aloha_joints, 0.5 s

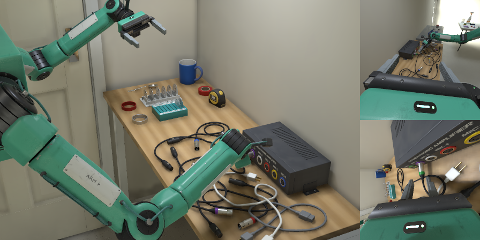R joints 37 29 -30 79 -113 56 30, 760 -200 68, 52 58 -62, -4 -71 -70, 34. L joints 45 42 -19 93 111 -73 121, 653 227 347, 22 -93 -27, -97 -18 -19, 110. Torso joints 633. Camera -27 -1276 918, 41 77 -48, 88 -47 -1
[0.791, 0.727, -0.329, 1.626, 1.936, -1.280, 2.119, 1.00, 0.654, 0.507, -0.524, 1.380, -1.973, 0.980, 0.517, 0.31, 0.633]

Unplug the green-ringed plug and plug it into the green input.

[0.790, 0.727, -0.329, 1.626, 1.936, -1.280, 2.119, 1.00, 0.664, 0.483, -0.528, 1.334, -1.977, 0.961, 0.512, 0.27, 0.633]
